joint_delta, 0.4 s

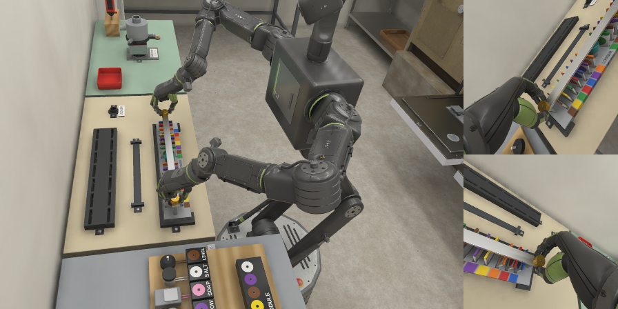R joints 102 61 -118 130 -136 72 -84, 438 -251 94, 1 1 -100, 96 -27 1, 17, tips 7 32 123, 24 61 124, 6 66 125, -10 42 56, -22 42 51. L joints 109 53 -126 117 -120 38 -129, 473 172 97, 1 0 -100, -87 49 -1, 20, tips 15 -30 124, 24 -64 125, 6 -65 125, -10 -43 56, -22 -42 51. Torso joints 442. Base. Camera 594 897 947, -27 -69 -67, -96 28 9

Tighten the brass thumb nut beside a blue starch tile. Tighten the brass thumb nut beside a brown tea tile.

R499499500498502506505487t500499500i500501500m500501500r500501499l500500500 L496499498498497499500485t500483495i499509498m500507498r500500500l500500500 B500500500
